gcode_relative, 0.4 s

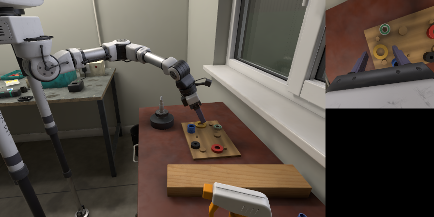R 862 -82 61, 42 -6 -90, -12 -99 1, 70. Base. Camera 616 -787 450, 10 90 -43, 99 -13 -3

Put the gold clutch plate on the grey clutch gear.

G91 G1 X0.2 Y1.6 Z-19.2
